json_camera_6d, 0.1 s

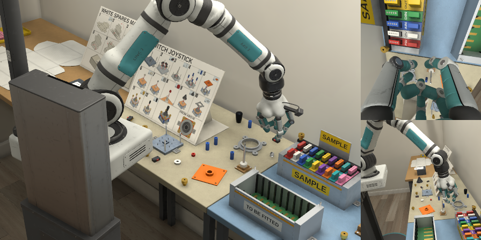R 314 38 1960, 14 78 61, -99 6 14, 33, tips 0 -26 147, 25 -8 146, -12 -17 93, -15 22 146, -25 -8 146. Base. Camera 2034, 0 -86 -52
{"arm": {"position": [0.314, 0.038, 1.960], "rotation": [-0.072, 0.619, -0.782, -0.988, 0.064, 0.142], "gripper": 0.033, "thumb": [0.000, -0.026, 0.147], "index": [0.025, -0.008, 0.146], "middle": [-0.012, -0.017, 0.093], "ring": [-0.015, 0.022, 0.146], "little": [-0.025, -0.008, 0.146]}, "base": [0.000, 0.000, 0.000]}

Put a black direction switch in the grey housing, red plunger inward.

{"arm": {"position": [0.328, 0.033, 2.021], "rotation": [-0.026, 0.628, -0.778, -0.987, 0.107, 0.119], "gripper": 0.033, "thumb": [0.000, -0.026, 0.147], "index": [0.025, -0.008, 0.146], "middle": [-0.012, -0.017, 0.093], "ring": [-0.015, 0.022, 0.146], "little": [-0.025, -0.008, 0.146]}, "base": [0.000, 0.000, 0.000]}
